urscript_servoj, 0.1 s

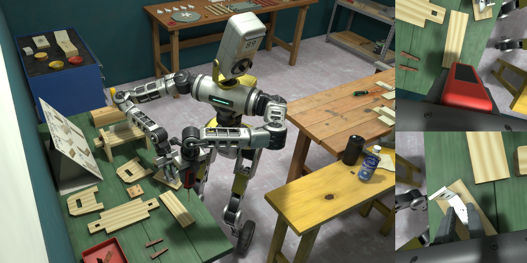R joints 65 55 -87 126 64 -61 9, 363 -114 859, 18 36 -92, 90 -44 0, 20. L joints 106 18 -96 78 109 -90 -59, 481 41 1047, -4 -8 -100, -88 48 0, 42. Torso joints 410. Base. Camera 1267 475 1988, -70 -35 -63, -46 89 1
servoj([1.1407, 0.9611, -1.5270, 2.2040, 1.1223, -1.0609, 0.1602]) # right
rq_move(209) # right
servoj([1.8435, 0.3153, -1.6733, 1.3687, 1.9036, -1.5631, -1.0286]) # left
rq_move(158) # left
set_torso([0.410])
set_base([0.000, 0.000, 0.0000])

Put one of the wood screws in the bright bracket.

servoj([1.1701, 0.9704, -1.5043, 2.2294, 1.1604, -1.0919, 0.1662]) # right
servoj([1.8452, 0.3158, -1.6723, 1.3696, 1.9045, -1.5643, -1.0280]) # left
rq_move(181) # left
set_base([0.000, 0.000, 0.0003])
